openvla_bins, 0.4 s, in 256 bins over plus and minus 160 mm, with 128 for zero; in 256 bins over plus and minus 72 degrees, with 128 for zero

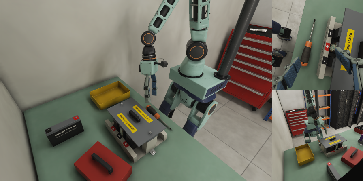R 78 27 774, 9 95 31, -41 32 -85, 92. Base. Camera 636, 0 -80 -61

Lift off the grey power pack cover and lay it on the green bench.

107 131 87 134 73 127 170 128 128 128
